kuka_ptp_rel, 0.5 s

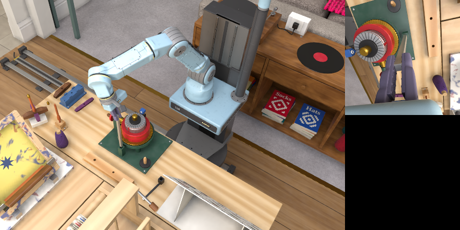R joints 1 32 -23 74 -3 102 31, 605 -74 290, -1 32 -95, 100 2 0, 9. Torso joints 473. Base. Camera 1236 607 1423, -53 -35 -77, -58 81 4

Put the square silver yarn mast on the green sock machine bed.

PTP_REL {A1 -0.89, A2 1.35, A3 -1.84, A4 2.31, A5 2.42, A6 -2.55, A7 -0.98}
GRIP(0.0)
SET_torso({t1 0.9})
